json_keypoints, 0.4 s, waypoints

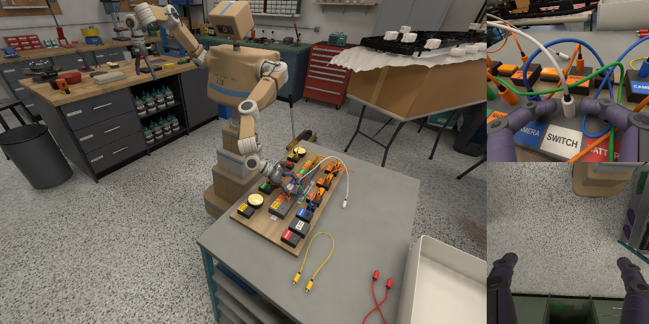R 430 -291 1223, 2 0 -100, 0 100 0, 126, tips 0 -74 146, 0 74 147. L 390 622 891, -31 86 -41, 95 30 -8, 25, tips 0 21 130, 0 -20 131. Base. Camera 1090 830 1551, -65 -47 -60, -59 81 0
{"right": {"points": [427.2, -290.4, 1343.2, 429.8, -363.6, 1223.4, 429.9, -217.5, 1223.2], "thumb": [0.0, -74.4, 146.1], "index": [0.0, 73.7, 146.7]}, "left": {"points": [427.2, 519.3, 940.2, 411.8, 629.1, 889.0, 369.2, 615.7, 892.7], "thumb": [0.0, 21.4, 130.1], "index": [0.0, -20.0, 130.8]}, "base": [0.0, 0.0, 0.000]}

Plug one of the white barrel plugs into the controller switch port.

{"right": {"points": [427.4, -290.5, 1343.0, 430.0, -363.7, 1223.2, 430.2, -217.6, 1223.0], "index": [0.0, 73.6, 146.7]}, "left": {"points": [429.3, 510.9, 945.3, 413.6, 620.8, 894.8, 372.0, 608.0, 898.6], "thumb": [0.0, 20.8, 130.0], "index": [0.0, -19.4, 130.4]}, "base": [0.1, -0.1, 0.000]}
